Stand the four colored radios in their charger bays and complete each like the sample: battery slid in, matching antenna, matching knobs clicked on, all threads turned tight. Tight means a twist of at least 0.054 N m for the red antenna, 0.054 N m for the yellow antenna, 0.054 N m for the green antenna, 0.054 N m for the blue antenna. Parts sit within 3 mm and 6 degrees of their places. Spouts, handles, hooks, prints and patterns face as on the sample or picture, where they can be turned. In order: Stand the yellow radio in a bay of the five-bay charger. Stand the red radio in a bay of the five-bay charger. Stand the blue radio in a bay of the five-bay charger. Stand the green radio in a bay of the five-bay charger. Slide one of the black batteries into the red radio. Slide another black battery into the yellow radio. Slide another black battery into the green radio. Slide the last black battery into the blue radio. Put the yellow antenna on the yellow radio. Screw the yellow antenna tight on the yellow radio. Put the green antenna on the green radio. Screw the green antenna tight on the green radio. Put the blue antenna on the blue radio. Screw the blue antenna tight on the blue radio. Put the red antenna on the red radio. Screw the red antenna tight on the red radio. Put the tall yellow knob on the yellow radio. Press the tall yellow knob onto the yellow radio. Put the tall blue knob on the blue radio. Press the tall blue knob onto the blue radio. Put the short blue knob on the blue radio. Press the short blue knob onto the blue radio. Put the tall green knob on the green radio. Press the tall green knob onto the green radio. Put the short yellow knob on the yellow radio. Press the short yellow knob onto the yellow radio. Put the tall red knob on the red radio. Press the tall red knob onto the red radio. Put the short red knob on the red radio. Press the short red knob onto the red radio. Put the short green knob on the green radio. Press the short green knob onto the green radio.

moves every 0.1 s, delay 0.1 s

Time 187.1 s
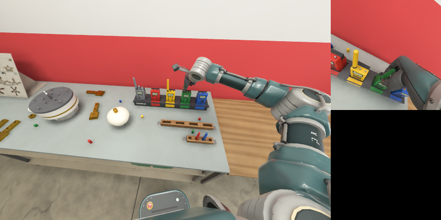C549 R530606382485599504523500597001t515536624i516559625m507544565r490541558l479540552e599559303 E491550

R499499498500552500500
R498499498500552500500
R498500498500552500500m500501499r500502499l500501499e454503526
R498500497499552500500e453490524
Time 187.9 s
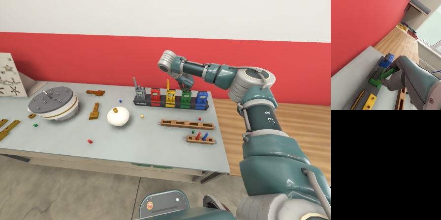C549 R530606382501599517600499497001t514536624i516558625m507545562r490543556l478542551e568554321 E491550

R500499498
R499499498500500500500e499497501
hold
hold
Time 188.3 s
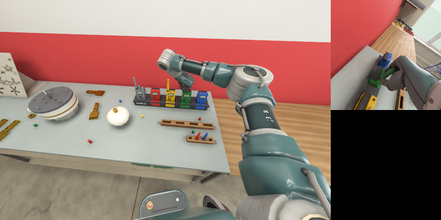C549 R530606382501599516600500493001t514536624i516558625m507545562r490543556l478542551e566553322 E491550

R499499499500498500500t502513496i502487496
R500499499500494500500t501506498i501495498
R500499499500486500500t500499500i500501500
R500499499500475500500t500499500
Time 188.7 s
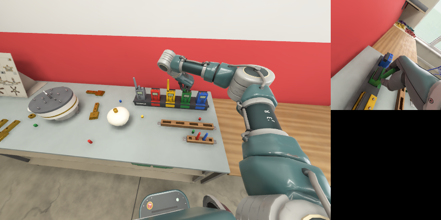C549 R530606382500599516600500500002t514535624i516559625m507545562r490543556l478542551e567553322 E491550

R501499500500461500500t500499500i500502500e530481488
R501499500500450500500t500498500i500502500
R501499499500446500500t500495500i499504500m500500501
R501499499500444500500t500493500i499505500m500500502r500499502l500499501
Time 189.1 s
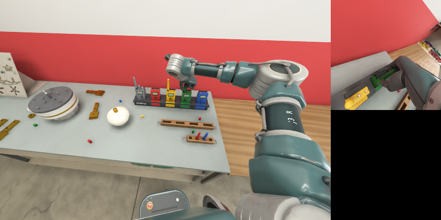C549 R530606382493599514588500548005t515533624i516561625m507545562r490543556l478542551e580547316 E491550

R500498501500444500500t500495500m499499507r500498506l501498505
R500498501500445500500i500503500m499499504r500498504l500499504
R499499501500450500500m500499507r500498506l501499506
R499499500500455500500r500499505e518503484
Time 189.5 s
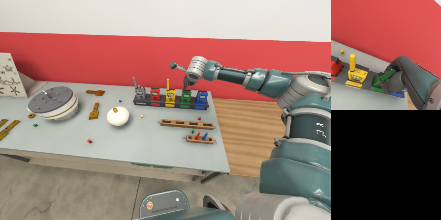C549 R530606382486599502518500598013t514527624i515567626m506544568r490541560l478540555e596548306 E491550

R499499500500458500500m500500505l501499504
R499499501501461501500r500500502
R499499501501462501500r500500501
R499498501500462501500m500500501r500500501
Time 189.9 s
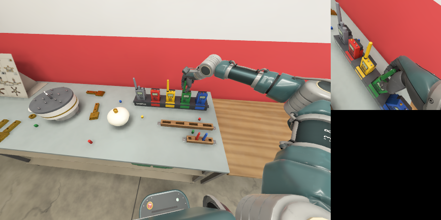C549 R529607382487599494459500591014t514527624i515567626m506544573r490540565l479539559e601551301 E491550

R498499500500461500500e487519512
R497499500500460500500e481527515
R498499499500456500500
R498499498500450500500
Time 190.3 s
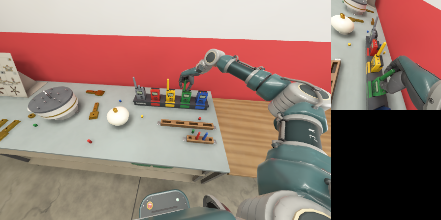C549 R529605383491599488421500561014t514527624i515567626m507543574r490540566l479539560e597557305 E491550

R497500498500450500500
R496500498500457499500
R498499498500471499500
R499498497500487499500
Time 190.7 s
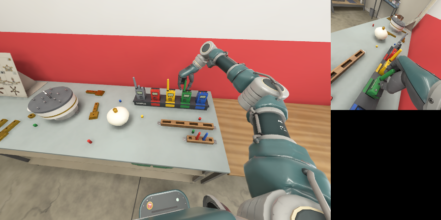C549 R529605382501599485400500492014t514527624i515567626m507543574r490540566l479539560e579560316 E491550

hold
hold
hold
R499500499t500505500i500494500
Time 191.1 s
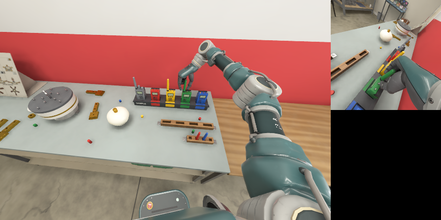C549 R529605382502599484401500486014t514527624i515567626m507543574r490540566l479539560e574560319 E491550

hold
Rt500505500i500494500
Rt501505500i501494500
Ri501494500
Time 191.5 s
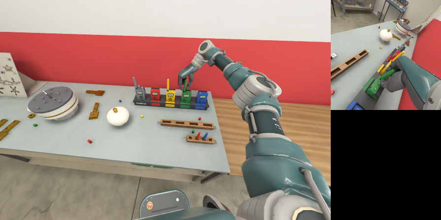C549 R529605382503599484401501487005t515532624i515561626m507544574r490540566l479539560e574560319 E491550

R499499498501502500500t500504500i501494500
R500499498501508500500t500503499i500495498
R501500498500517500500t501510497i502490496m500500498r500500498l500500498
R501501499500528500500t502516494i503485493m500500497r500500497
